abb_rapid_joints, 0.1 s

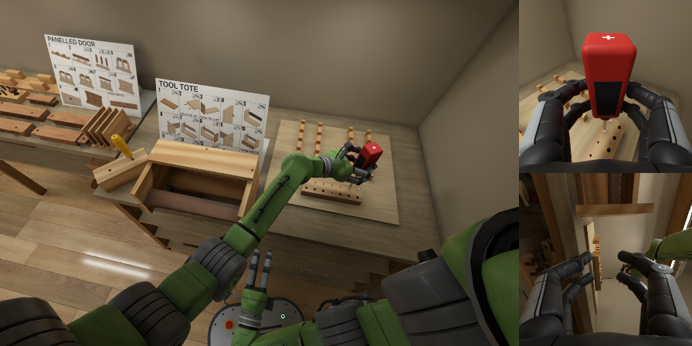R joints -98 -32 65 17 -13 -150 -165, 284 -45 840, 94 -34 7, -7 2 100, 36, tips 18 -26 147, 18 26 146, -18 26 146, -18 -26 146. L joints -44 20 20 57 65 -51 48, 483 -386 971, 17 -93 -33, -98 -18 1, 35, tips 20 25 146, 18 -25 145, -18 -25 144, -18 26 146. Torso joints 726. Base. Camera 102 -10 1561, 55 -7 -83, -13 -99 0
T_ROB_R: MoveAbsJ [-97.6,-32.2,65.0,16.8,-13.0,-149.6,-165.4], vmax, fine, tool0;
T_ROB_R: g_MoveTo 35.8;
T_ROB_R: Set_thumb [18.3,-26.0,146.5];
T_ROB_R: Set_index [18.4,25.7,146.1];
T_ROB_R: Set_middle [-18.4,25.6,146.2];
T_ROB_R: Set_ring [-18.4,-26.3,146.3];
T_ROB_L: MoveAbsJ [-44.3,20.0,20.5,57.0,65.4,-50.9,47.9], vmax, fine, tool0;
T_ROB_L: g_MoveTo 34.6;
T_ROB_L: Set_thumb [19.5,25.4,146.4];
T_ROB_L: Set_index [18.4,-25.2,145.2];
T_ROB_L: Set_middle [-18.4,-24.5,144.4];
T_ROB_L: Set_ring [-18.4,26.1,146.5];
Set_torso [726.5];
Set_base [0.0,0.0,0.0];

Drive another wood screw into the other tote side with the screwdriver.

T_ROB_R: MoveAbsJ [-97.6,-32.3,65.0,16.8,-13.0,-149.6,-165.4], vmax, fine, tool0;
T_ROB_R: g_MoveTo 36.2;
T_ROB_R: Set_thumb [18.3,-26.6,146.3];
T_ROB_R: Set_index [18.4,25.6,146.2];
T_ROB_R: Set_middle [-18.4,25.8,146.0];
T_ROB_R: Set_ring [-18.4,-26.6,146.1];
T_ROB_L: MoveAbsJ [-44.3,20.1,20.3,56.9,65.5,-51.0,47.7], vmax, fine, tool0;
T_ROB_L: g_MoveTo 19.7;
T_ROB_L: Set_thumb [19.0,-12.6,126.4];
T_ROB_L: Set_index [16.4,24.8,115.1];
T_ROB_L: Set_middle [-20.4,24.4,112.4];
T_ROB_L: Set_ring [-20.4,-24.9,115.5];
